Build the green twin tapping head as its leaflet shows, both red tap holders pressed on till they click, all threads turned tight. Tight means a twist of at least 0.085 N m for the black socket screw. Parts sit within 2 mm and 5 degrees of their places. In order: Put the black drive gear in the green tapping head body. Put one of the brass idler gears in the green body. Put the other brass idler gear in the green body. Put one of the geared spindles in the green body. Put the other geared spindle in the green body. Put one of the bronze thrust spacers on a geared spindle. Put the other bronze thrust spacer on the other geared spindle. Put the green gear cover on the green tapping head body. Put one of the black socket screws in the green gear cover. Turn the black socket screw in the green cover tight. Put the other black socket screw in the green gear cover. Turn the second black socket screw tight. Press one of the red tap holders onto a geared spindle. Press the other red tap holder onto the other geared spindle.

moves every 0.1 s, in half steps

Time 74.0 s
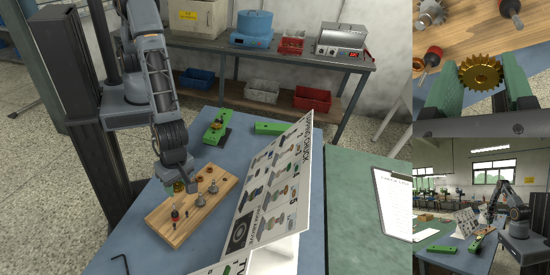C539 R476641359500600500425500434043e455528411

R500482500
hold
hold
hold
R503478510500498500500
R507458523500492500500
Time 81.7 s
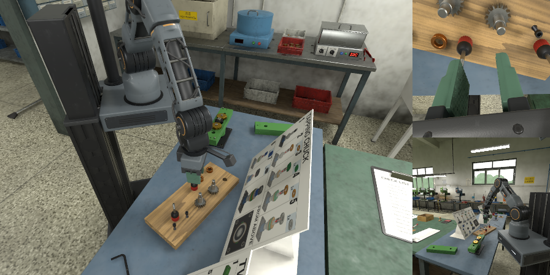C539 R489638364500600500478500403032e461526415

R491538479498514500500
R497522492500508500500
hold
R500500500
hold
R502502500
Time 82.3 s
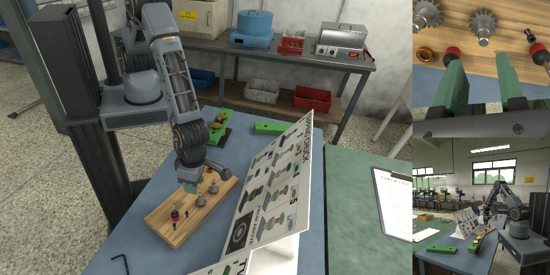C539 R488643361500600500471500404032e462530411

R511506492
R521514487
R522528485
R521538487
R513542492
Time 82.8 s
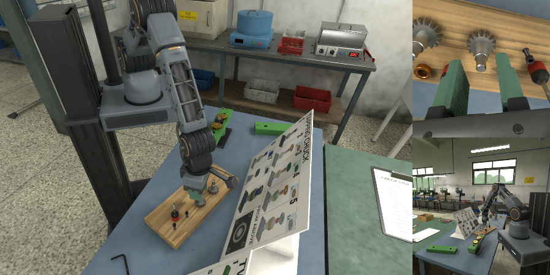C539 R492649358500600500471500404032e465536408

R506538497498502500500
R500530500
R500522500500500500500
R500512500
hold
